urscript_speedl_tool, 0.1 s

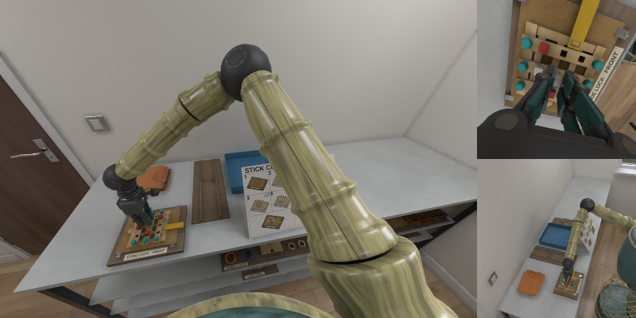R -373 574 367, 0 100 -1, 19 -1 -98, 14. Base. Camera 1501, 0 60 80, 100 0 0

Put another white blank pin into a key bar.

speedl(in_tool([-0.001, 0.000, 0.037, 0.00, 0.00, 0.00]), a=5)
rq_move(254)
set_base([0.000, 0.000, 0.00])
